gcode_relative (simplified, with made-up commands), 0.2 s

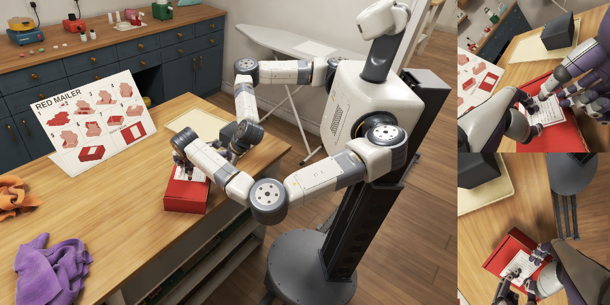R 540 19 932, 91 -7 -40, -40 3 -91, 34, tips 15 22 124, 24 72 125, 6 71 125, -10 40 66, -22 39 59. L 606 30 903, -2 12 -99, -17 98 13, 23, tips 15 -27 124, 23 -66 125, 7 -66 125, -10 -40 66, -21 -39 60. Base. Camera 512 856 1683, -4 -77 -63, -100 1 5

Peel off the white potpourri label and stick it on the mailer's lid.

T1 G91 G1 X-29.9 Y-11.5 Z12.8 A0.0 B2.6 C0.0 S69.2
T1 M100 (thumb) 0.0 -6.4 0.0
T1 M100 (index) 0.0 6.5 0.0
T1 M100 (middle) 0.0 6.4 0.0
T2 G91 G1 X-9.6 Y0.9 Z10.6 A0.0 B0.0 C0.0 S25.3
T2 M100 (index) 1.0 0.1 0.0
